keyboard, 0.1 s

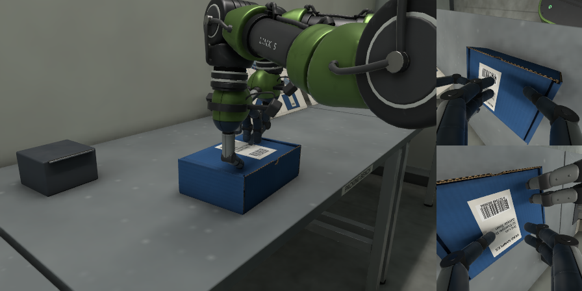R 59 209 761, -41 83 -38, -61 -56 -57, 48, tips 0 -32 146, 12 33 146, -12 33 146. L 53 213 654, 26 83 49, -40 55 -73, 47, tips 0 31 145, 12 -33 147, -12 -33 147. Base. Camera 317, 0 30 95, 100 -1 0

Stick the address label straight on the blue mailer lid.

R> d6 r14 w5 z8 thumb 0 -1 0 L> z11
